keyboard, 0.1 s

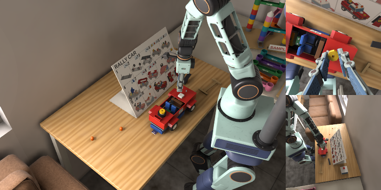R 192 995 1006, 0 100 0, 7 0 100, 24. Base. Camera 1138, 1 73 69, 100 -1 0

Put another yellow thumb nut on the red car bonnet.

> d12 f4 w6 q4 x9
